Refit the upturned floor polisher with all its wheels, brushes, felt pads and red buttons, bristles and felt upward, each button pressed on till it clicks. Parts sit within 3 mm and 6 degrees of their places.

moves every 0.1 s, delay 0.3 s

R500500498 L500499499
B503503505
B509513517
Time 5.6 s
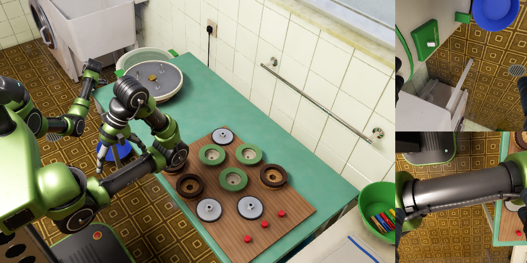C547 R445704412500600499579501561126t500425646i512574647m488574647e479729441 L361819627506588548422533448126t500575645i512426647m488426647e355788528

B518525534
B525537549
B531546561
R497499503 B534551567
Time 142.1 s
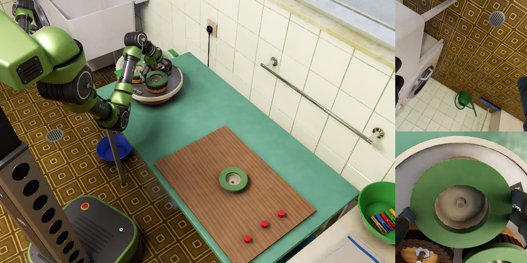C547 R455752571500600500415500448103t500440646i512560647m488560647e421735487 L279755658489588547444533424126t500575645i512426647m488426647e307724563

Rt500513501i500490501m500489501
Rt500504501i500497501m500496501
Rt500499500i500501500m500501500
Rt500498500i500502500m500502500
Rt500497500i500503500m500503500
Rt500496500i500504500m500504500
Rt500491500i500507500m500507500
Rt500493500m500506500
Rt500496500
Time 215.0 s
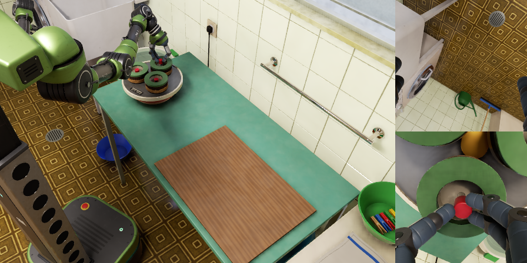C547 R459748602500600500404500528012t500485645i512513646m488514646e425699522 L279755658489588547444533424126t500575645i512426647m488426647e306724563

hold
R500498498
hold
hold
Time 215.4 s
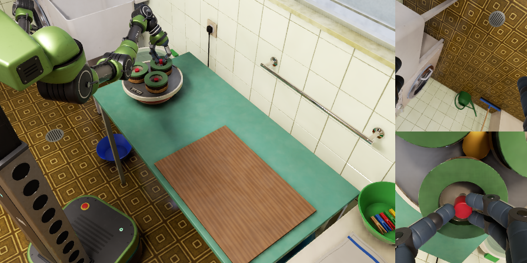C547 R459748602500600500404500528012t500485645i512513646m488514646e425700522 L279755658489588547444533424126t500575645i512426647m488426647e307724563

R500501498
R500503498
R500506498
R500507498
R500508498
R500508499
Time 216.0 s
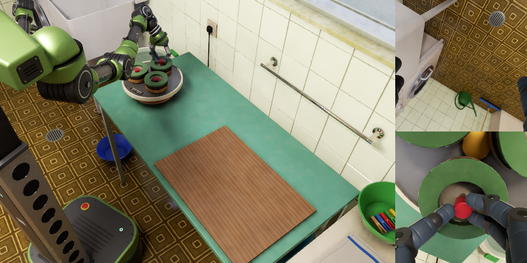C547 R459748602500600500404500528012t500485645i512513646m488514646e425700522 L279755658489588547444533424126t500575645i512426647m488426647e307724563

hold
hold
R500500498
hold
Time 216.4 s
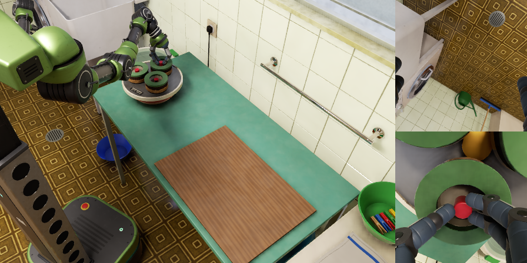C547 R459751602500600500404500528012t500485645i512513646m488514646e425700521 L279755658489588547444533424126t500575645i512426647m488426647e307724563

hold
Rt500504499i500497499m500497499
Rt500501500i500499500m500499500
Rt500499500i500501500m500501500
Rt500498500i500502500m500502500
Rt500497500i500504500m500503500
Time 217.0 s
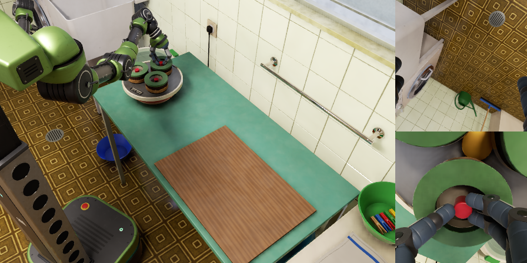C547 R459752602500600500404500528012t500485645i512513646m488514646e425700521 L279755658489588547444533424126t500575645i512426647m488426647e307724563

Rt500497500m500503500
hold
Ri500502500
Rt500498500i500502500
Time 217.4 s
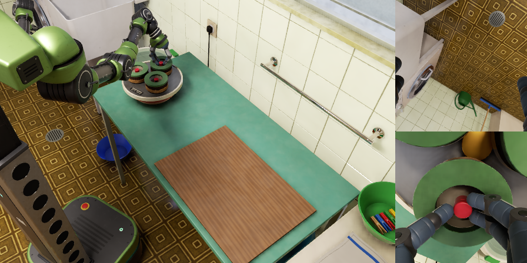C547 R459752602500600500404500528017t500482646i512515646m488516647e425700521 L279755658489588547444533424126t500575645i512426647m488426647e307724563

hold
Rt500498500i500503500m500502500
hold
Rt500498500
Ri500503501
Rt500497500m500502500
R500499498
R500496498t500497501
R500492498t500501501i500499501m500498500
R500491498t500502501i500497501m500497501
R501491498t500504500i500496500
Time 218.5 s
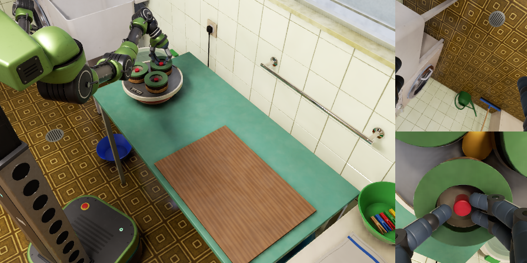C547 R459751602500600500404500528021t500480644i512518646m488519646e425700522 L279755658489588547444533424126t500575645i512426647m488426647e307724563

R501493498t500505500i500495500m500496500
Rt500505500i500495500m500495500
R502497497t500504500i500495500m500494500
R502499497t500504500m500495500
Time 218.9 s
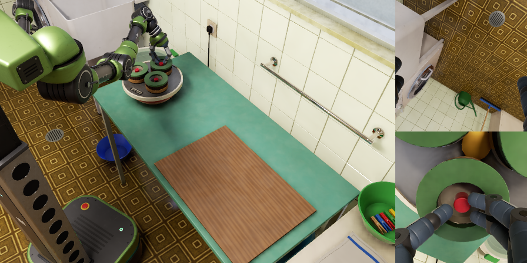C547 R459749602500600500404500528018t500482645i512516647m488517647e425700522 L279755658489588547444533424126t500575645i512426647m488426647e307724563

Rt500510496i500492497m500492497
R502501498t500502500i500499500m500498500
Rt500506498i500494498m500494498
R501501498t500496502i500502501m500502501
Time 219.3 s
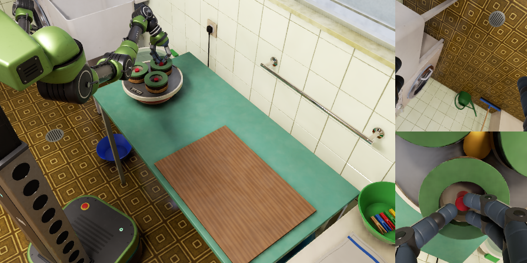C547 R459749602500600500404500528006t500488645i512511647m488511647e425700522 L279755658489588547444533424126t500575645i512426647m488426647e307724563

Rt500498502i500502501
R500501498
R500501498t500499501
R500502498
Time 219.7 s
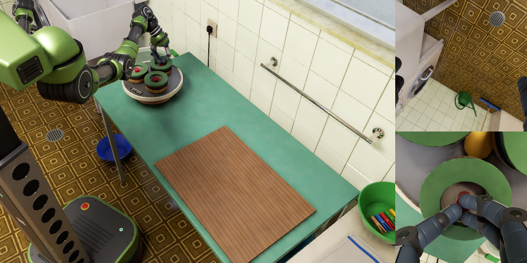C547 R460749602500600500404500528000t500491644i512507646m488507646e425700522 L279755658489588547444533424126t500575645i512426647m488426647e307724563

R501504498
R501507499
R501509499
R502513500
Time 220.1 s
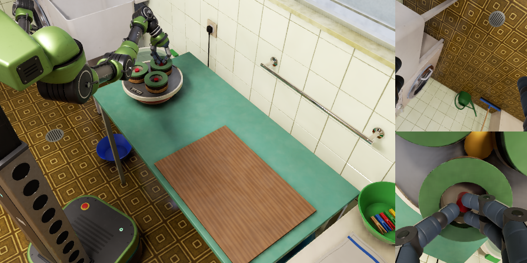C547 R460750602500600500404500528003t500489646i512509647m488509646e425700521 L279755658489588547444533424126t500575645i512426647m488426647e307724563

R503516500m500501501
R503518500i500503502
R504518500m500503502
Rm500504503
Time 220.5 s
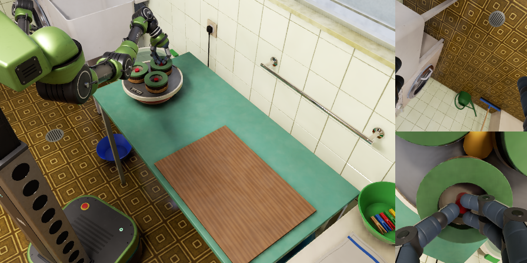C547 R459750602500600500404500528002t500489646i512508645m488508645e425699522 L278755658489588547444534424126t500575645i512426647m488426647e307724563

R505517501497501501500t500500499i500505504
R505517500495501501500i500506505m500505504
R504517500497501500500i500507505m500506504
R504517498501500499500
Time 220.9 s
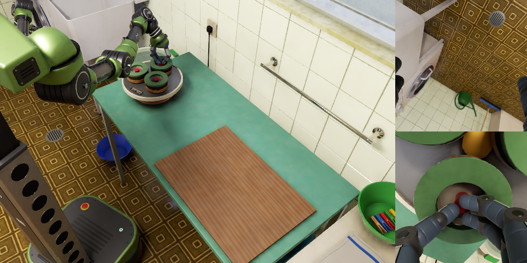C547 R459751602500600501404500528001t500489646i512507644m488507645e426697523 L278755657489588547444534424126t500575645i512426647m488426647e307724563

R504517497506500498500t500502499i500504502m500503502
R504517496507500498500t500505498i500501501m500500501
R504517497503500499500t500509496i500498500m500497499
R504515498498500500500t500511496i500495500m500495499
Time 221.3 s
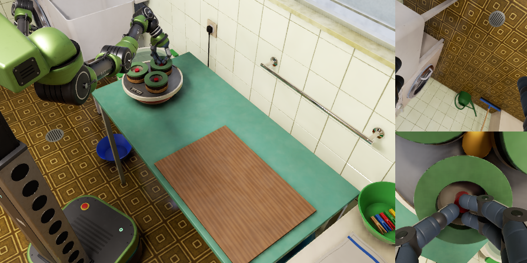C547 R459751602499600499404500528000t500489645i512506644m488507645e426693525 L278755657489588547444534424126t500575645i512426647m488426647e307724563

R503510497t500511495i500494499m500493498
R502504496t500512494i500493499m500493498
R499497495t500509496i500495500
R498491495t500507497i500497501m500497499
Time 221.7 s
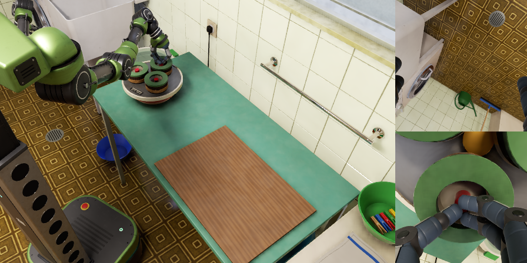C547 R460751603500600502404500528000t500494643i512505642m488505644e426699522 L278755658489588547444534424126t500575645i512426647m488426647e307724563

R498486495t500501499i500503502m500503500
R498481495t500489502i500513503m500513502
R499482496t500480503i500519503m500519503
R500486497t500481503i500517503m500517503
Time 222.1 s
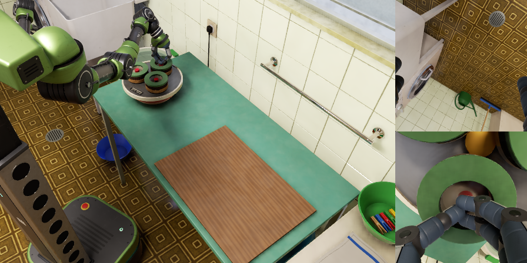C547 R460751602500600500404500528000t500496642i512504643m488503644e426699522 L279755658489588547444533424126t500575645i512426647m488426647e307724563

Ri500511501
Rm500505500
hold
hold
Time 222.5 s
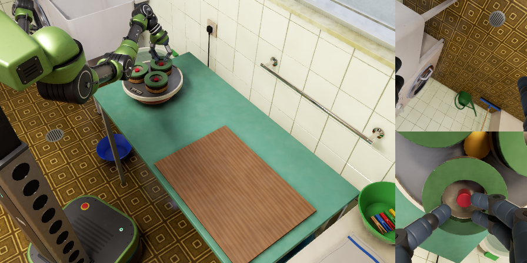C547 R460746601500600500404500528026t500478645i512521647m488521647e425700521 L278755658489588547444533424126t500575645i512426647m488426647e306724563

hold
R500499498
Rt500504500i500496500m500496500
R500501498t500505500i500495500
R500502498t500505500m500496500
R500503498t500505500i500495500m500496500
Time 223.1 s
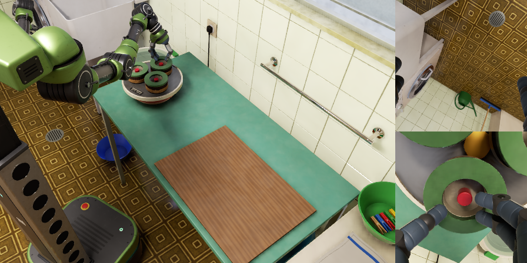C547 R460745601500600500404500528032t500475645i512524647m488524646e425700522 L279755658489588547444533424126t500575645i512426647m488426647e307724563

R500504498t500505500i500495500m500496500
R501504498t500505500i500495500m500496500
R501504498t500505500i500495500m500496500
R501503498t500505500i500495500m500496500
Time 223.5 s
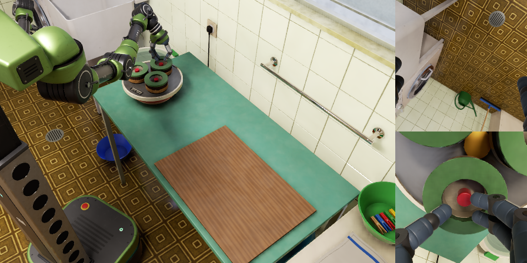C547 R460746602500600500404500528020t500481645i512518647m488519646e425700522 L279755658489588547444533424126t500575645i512426647m488426647e307724563

R500502498t500504500i500495500m500496500
R500502498m500496500
R500502498t500502499i500498499m500499499
R500503498t500508497i500494498m500495498
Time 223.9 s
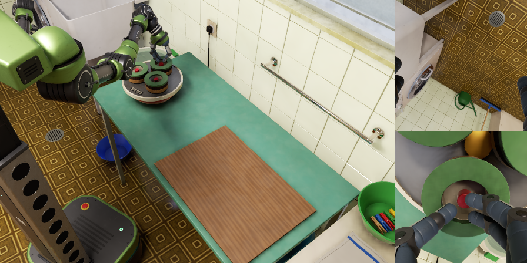C547 R460747602500600500404500528009t500487645i512512647m488514646e426700521 L279755658489588547444533424126t500575645i512426647m488426647e307724563

R500503498t500502500i500499500m500499500
Rt500505498i500496499m500496499
R500502498t500496501i500502501m500500501
Rt500496501i500502501m500500501
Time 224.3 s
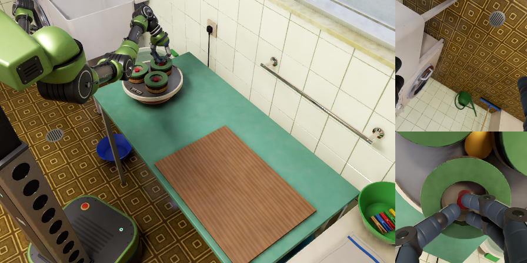C547 R460748602500600500404500528000t500492644i512508646m488510645e425700521 L279755658489588547444533424126t500575645i512426647m488426647e307724563

R500501498
R500501498t500498501
R501502498
R501503499
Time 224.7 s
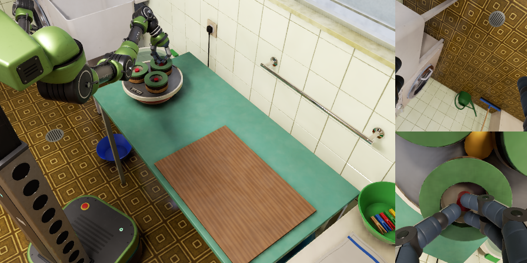C547 R460749602500600500404500528002t500490645i512509646m488510646e425700521 L279755658489588547444533424126t500575645i512426647m488426647e307724563

R501505499
R501507499
R501510499
R502513499
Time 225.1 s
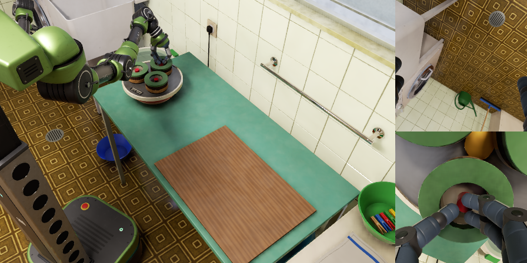C547 R460750602500600500404500528004t500489645i512509647m488510647e425700521 L279755658489588547444533424126t500575645i512426647m488426647e307724563

R503516500i500502501
R504519500
R504521500499501500500i500504502m500502502
Rt500501500m500504503
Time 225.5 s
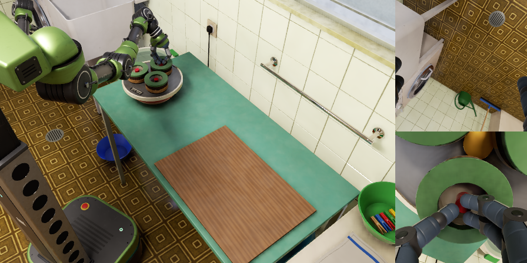C547 R459751602500600501404500528002t500489645i512507645m488508645e426699522 L278755658489588547444534424126t500575645i512426647m488426647e307724563

R505520500t500505498i500501502m500501501
R505520501496500500500t500509496i500498500m500498500
R505520501495500501500t500513494i500495499m500494499
R504519500497500500500t500514493i500493499m500493499
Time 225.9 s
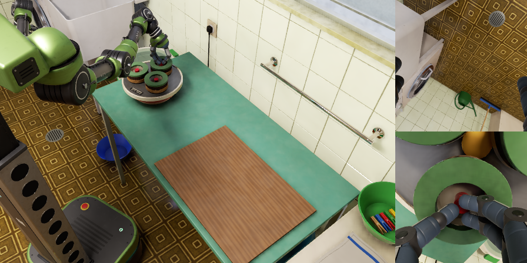C547 R459751602500600501404500528001t500489645i512506643m488507644e426697523 L278754657489588547444534424126t500575645i512426647m488426647e307724563

R501517497502500500500t500514493i500493499m500492497
R499517496506500498500
R499516495507500498500t500511495i500495500
R499516496503500499500i500495501m500495498
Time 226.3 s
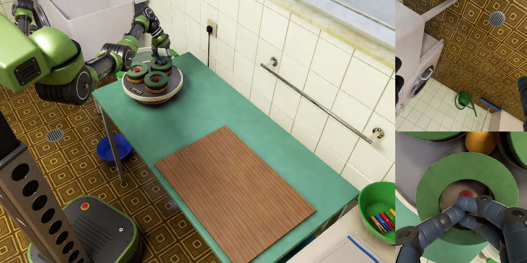C547 R461752603500600497404500528000t500495642i512503641m488504643e427691525 L279755658489588547444534424126t500575645i512426647m488426647e307724563

R500516497498500501500
R501517499493500503500
R501517498492500503500
R501516498496500502500
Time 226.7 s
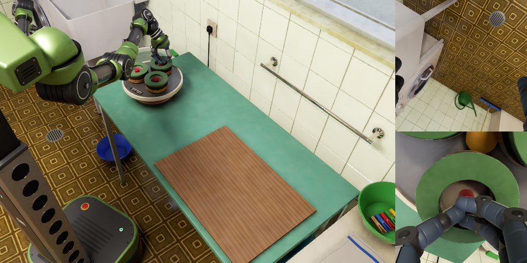C547 R461752603502600503404501528000t500496641i512503640m488503643e426699522 L278755658489588547444534424126t500575645i512426647m488426647e307724563

R501516496502500500500t500510496i500496501m500496498
R500516495506500499500
R500516494507500499500
R500516496503500500500
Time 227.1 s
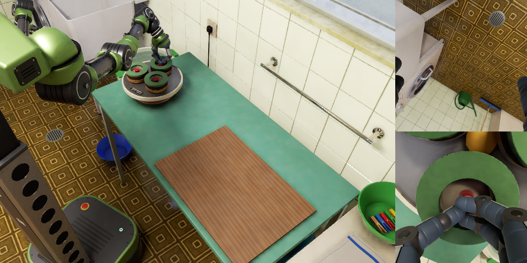C547 R461752603500600497404501529000t500496641i512502640m488503643e427691526 L278755658489588547444534424126t500575645i512426647m488426647e307724563

R499515496498500501500t500508496i500497501
R499510496t500508497i500497502m500497499
R498503495i500498502
R497497494
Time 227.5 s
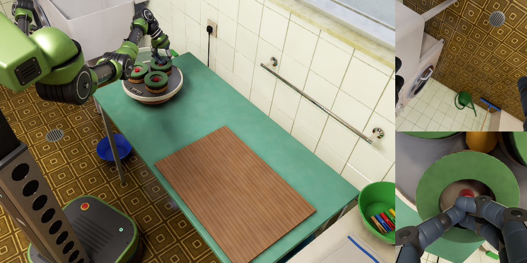C547 R461752603502600503404501529000t500496642i512502640m488503643e426699522 L278755658489588547444534424126t500575645i512426647m488426647e307724563

R497490493t500508497
R497485493t500501499i500504503m500502500
R498481494t500489502i500514504m500512502
R499482496t500480503i500520504m500519503
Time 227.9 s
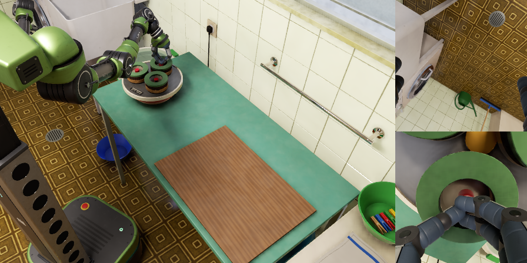C547 R461752603501600500404501529000t500496642i512502642m488504644e426698523 L279755658489588547444533424126t500575645i512426647m488426647e307724563

R499487497t500481503m500518503
R500492499i500511501
Rm500505500
Rt500498500
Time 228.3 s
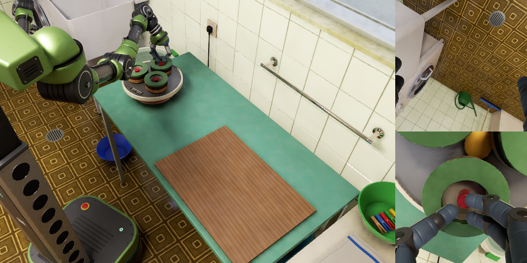C547 R460747601501600500404500529016t500483645i512516646m488516646e425700522 L278755658489588547444533424126t500575645i512426647m488426647e306724563

hold
R500499497
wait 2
R501494498500500499500
R501488496499500497500t500496500i500504500m500504500
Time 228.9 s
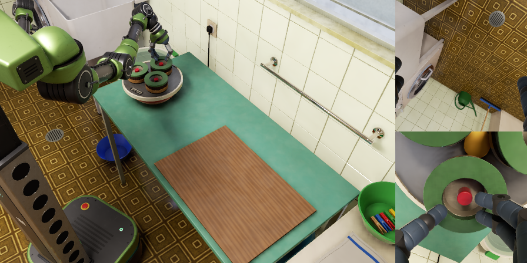C547 R460745602500600500404500529032t500475645i512524647m488524646e425699522 L279755658489588547444533424126t500575645i512426647m488426647e307724563

R505480487499500494500t500487500i500513500m500513500
R510475475499500492500t500486500i500514500m500514500
R518475460499500491500
R524476448499500491500
R526479444499500492500
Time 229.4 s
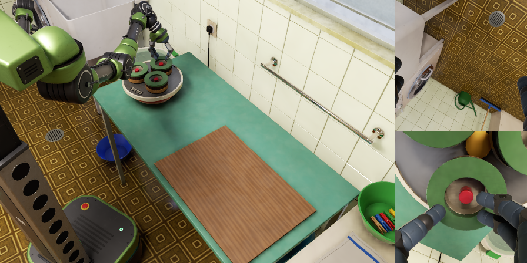C547 R460743601503600500404503529039t500471645i512527647m488527647e425700522 L279755658489588547444533424126t500575645i512426647m488426647e307724563

R524482447499500493500
R519486458499500495500
R513491470499500496500
R508494482
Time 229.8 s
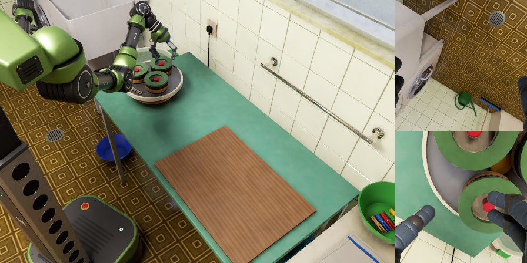C547 R466735588512599499405512528060t500461645i512538647m488538646e425711514 L279755658489588547444533424126t500575645i512426647m488426647e307724563

hold
hold
hold
hold
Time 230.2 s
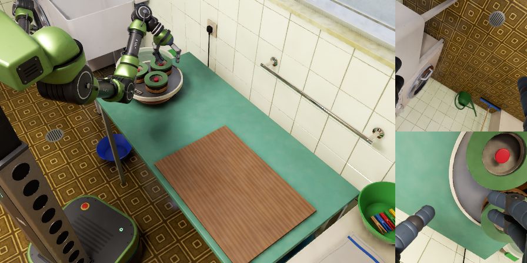C547 R471732578517599498405517528060t500461645i512538647m488538646e426718508 L279755658489588547444533424126t500575645i512426647m488426647e306724563

hold
hold
hold
R500500499
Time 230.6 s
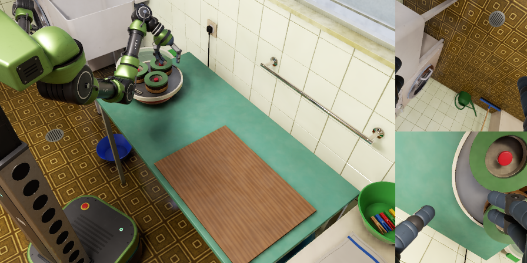C547 R472732577517598498406517528060t500461645i512538647m488538646e426718508 L279755658489588547444533424126t500575645i512426647m488426647e306724563

hold
hold
hold
hold
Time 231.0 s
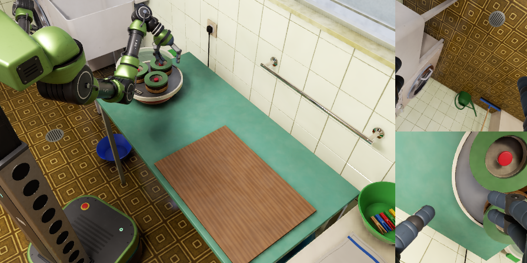C547 R472732577517598498406517528060t500461645i512538647m488538646e426718508 L279755658489588547444533424126t500575645i512426647m488426647e307724563

done
